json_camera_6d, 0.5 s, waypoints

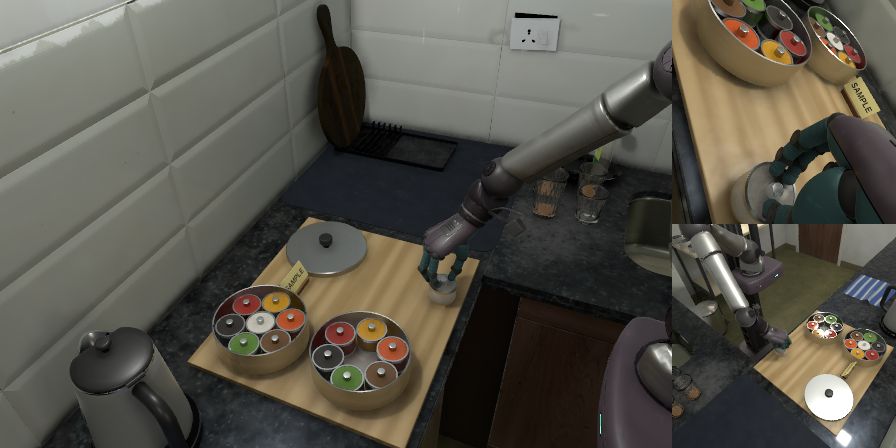R 220 110 1103, 5 79 61, -95 22 -21, 20, tips 15 29 124, 24 64 126, 6 64 125, -10 40 66, -21 39 60. Base. Camera 834, -5 -79 -61
{"arm": {"position": [0.220, 0.110, 1.103], "rotation": [0.300, 0.569, -0.766, -0.953, 0.218, -0.212], "gripper": 0.020, "thumb": [0.015, 0.029, 0.124], "index": [0.024, 0.064, 0.126], "middle": [0.006, 0.064, 0.125], "ring": [-0.010, 0.040, 0.066], "little": [-0.021, 0.039, 0.060]}, "base": [0.000, 0.000, 0.000]}

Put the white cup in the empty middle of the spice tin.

{"arm": {"position": [0.221, 0.112, 1.104], "rotation": [0.300, 0.568, -0.766, -0.953, 0.218, -0.212], "gripper": 0.000, "thumb": [0.015, 0.037, 0.125], "index": [0.024, 0.053, 0.126], "middle": [0.006, 0.055, 0.125], "ring": [-0.010, 0.040, 0.066], "little": [-0.021, 0.039, 0.060]}, "base": [0.000, 0.000, 0.000]}
